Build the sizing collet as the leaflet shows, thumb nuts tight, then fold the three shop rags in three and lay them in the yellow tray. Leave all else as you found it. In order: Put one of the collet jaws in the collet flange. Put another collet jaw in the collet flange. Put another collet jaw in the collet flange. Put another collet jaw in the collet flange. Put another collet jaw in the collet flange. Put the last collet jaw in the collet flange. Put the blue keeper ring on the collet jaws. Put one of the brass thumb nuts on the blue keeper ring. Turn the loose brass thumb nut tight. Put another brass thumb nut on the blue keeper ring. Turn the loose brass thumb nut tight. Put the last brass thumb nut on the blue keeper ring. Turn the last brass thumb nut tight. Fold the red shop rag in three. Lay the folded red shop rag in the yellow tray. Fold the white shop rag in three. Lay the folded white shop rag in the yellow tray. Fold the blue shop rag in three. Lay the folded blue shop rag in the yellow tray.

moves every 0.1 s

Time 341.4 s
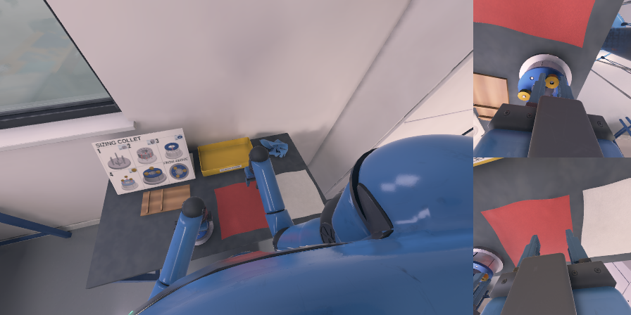C555 R521693347499600500597501524054e542654272 L463701298500600500516500401027e445654221

L500500500500539500500
L500500500500538500500
L500500500500538501500
L500500500500539501500
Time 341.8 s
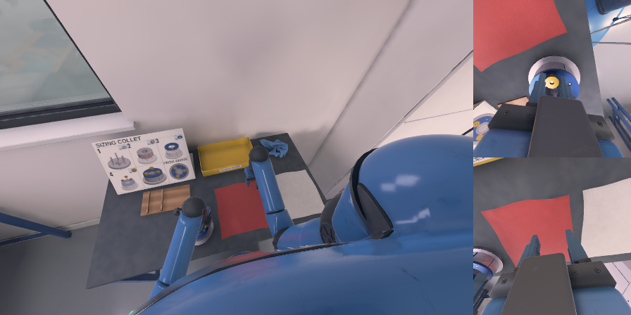C555 R521693347499600500597501524054e542654272 L463701298499600501458500409027e445654221

L500500500499539500500
L500500500499539500500
L500500500500539500500
L500500500500539500500
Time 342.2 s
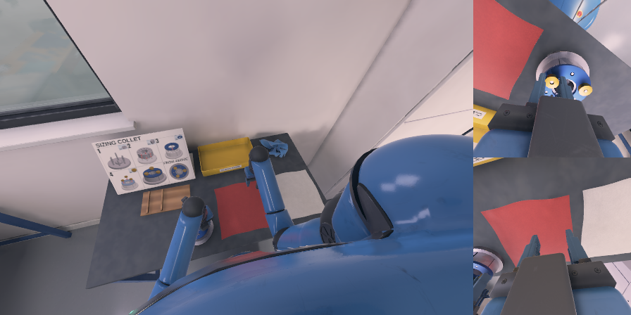C555 R521693347499600500597501524054e542654272 L463701298500600500414500450027e445654221

L500500500500533500500
L500500500500519500500
hold
hold
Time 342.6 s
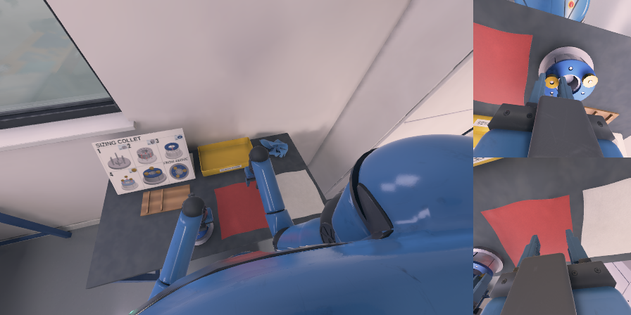C555 R521693347499600500597501524054e542654272 L463701298500600500404500472027e445654221

L500500500500500500515
hold
hold
hold
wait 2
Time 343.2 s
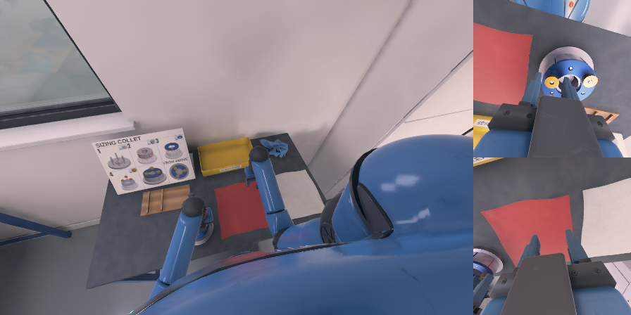C555 R521693347499600500597501524054e542654272 L463701298500600500404500472042e445654221

hold
L500499500500493500500
L500499500500473500500
L500500499500455500500
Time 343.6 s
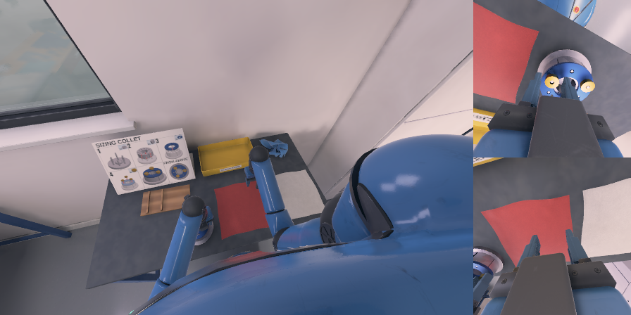C555 R521693347499600500597501524054e542654272 L463701298500600500416500446042e445654221

L500500499500448500500
L501500500500447500500
L501500500500447500500
L500500500501448500500
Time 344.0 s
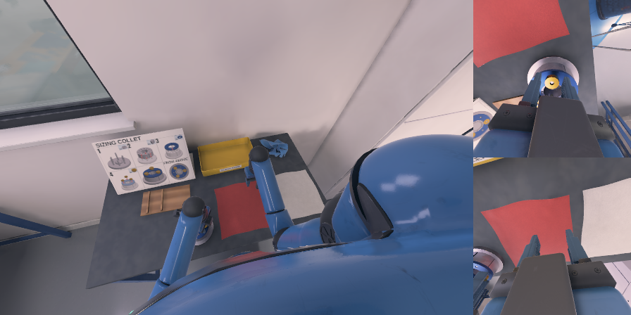C555 R521693347499600500597501524054e542654272 L464701298500600500471500404042e445654221

L499500500501447500500
L500500500500447500500
L500499500500447500500
L500499500500447500500
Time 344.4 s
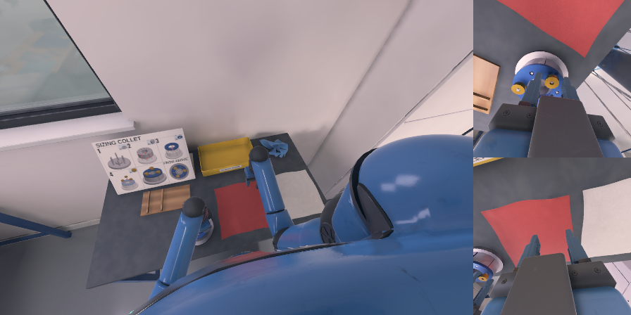C555 R521693347499600500597501524054e542654272 L463701298499600501559501419042e445654221

L500500500500448500500
L500500500500447500500
L500500499500447500500
L499500499501447500500
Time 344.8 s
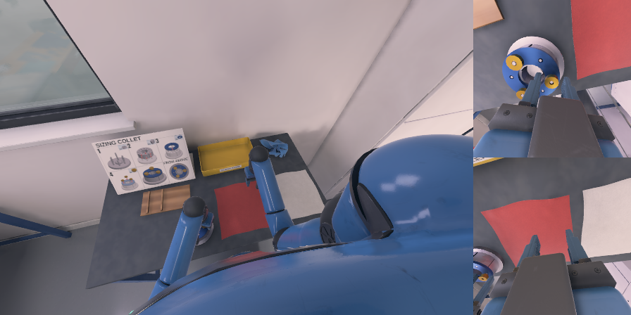C555 R521693347499600500597501524054e542654272 L463701298499600500597501477042e445654221

L499500499501448500500
L500500500500466499500
L501499500500487499500
hold
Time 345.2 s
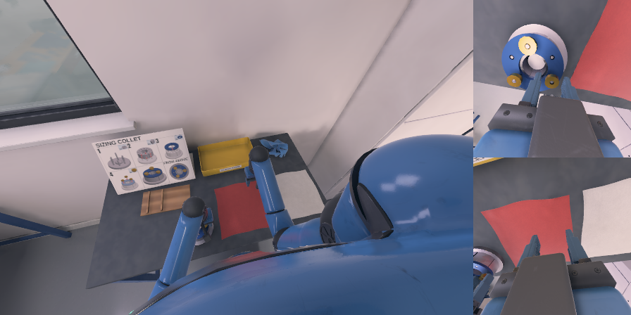C555 R521693347499600500597501524054e542654272 L463701298500600500596500529042e445654221

L500500500
hold
hold
L500500500500500500496
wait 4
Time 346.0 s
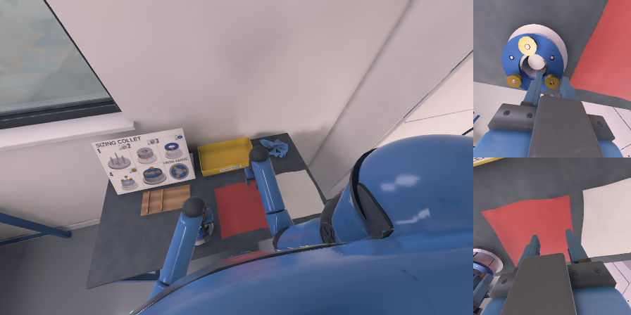C555 R521693347499600500597501524054e542654272 L463701298500600500596500528038e445654221

L500499500500500500496
hold
L500500500500500500496
hold
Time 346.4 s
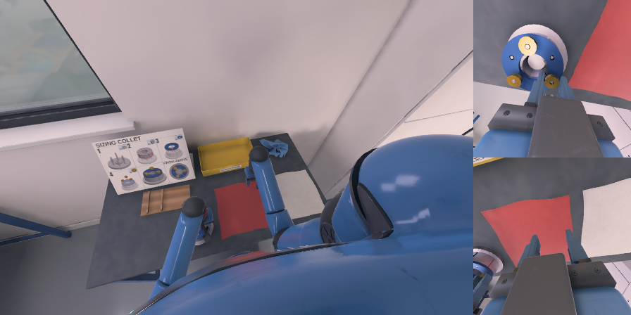C555 R521693347499600500597501524054e542654272 L463701298500600500596500528030e445654221

L500500500500500500496
hold
L500500500500500500496
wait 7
L500500500500507500500
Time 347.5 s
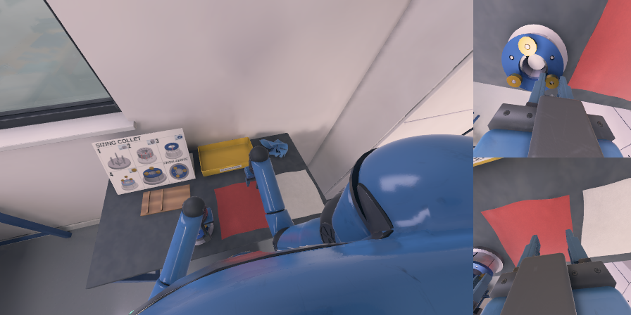C555 R521693347499600500597501524054e542654272 L463701298500600500596500528027e445654221

L500500500500522500500
L500500500500534500500
L500500500500538501500
L500500500500538501500
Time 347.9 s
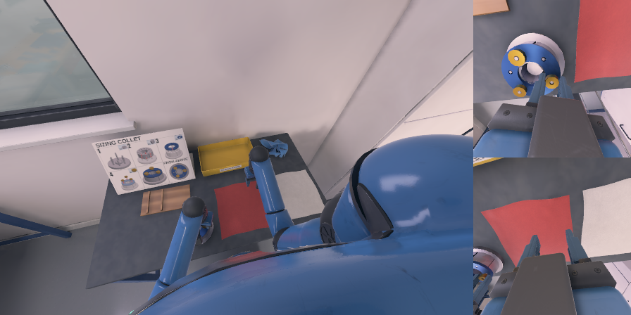C555 R521693347499600500597501524054e542654272 L463701298499600501599501484027e445654221

L500500500500538500500
L500500500500539500500
L500500500500539500500
L500500500500539500500
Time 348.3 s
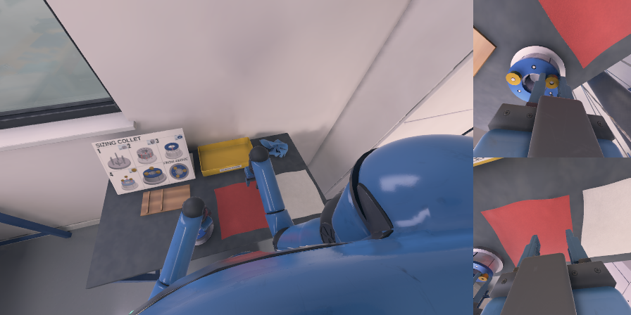C555 R521693347499600500597501524054e542654272 L463701298500600501573501431027e445654221

L500500500500539501500
L500500500500538501500
L500500500500538500500
L500500500500539500500
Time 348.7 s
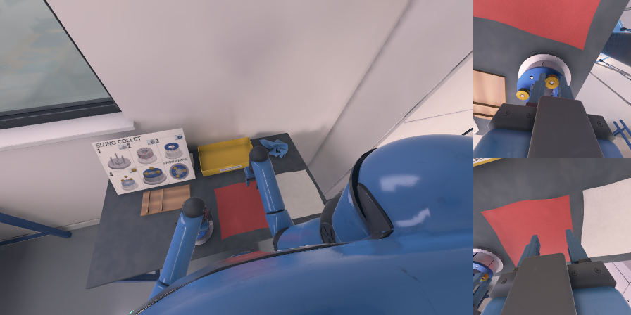C555 R521693347499600500597501524054e542654272 L463701298500600501522501402027e445654221

L500500500500539500500
L500500500500539500500
L500500500500539500500
L500500500500539501500
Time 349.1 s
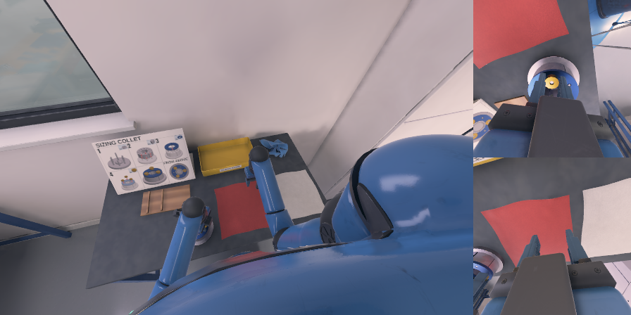C555 R521693347499600500597501524054e542654272 L463701298500600501469501405027e445654220

L500500500500538501500
L500500500499538500500
L500500500499539500500
L500500500500539500500
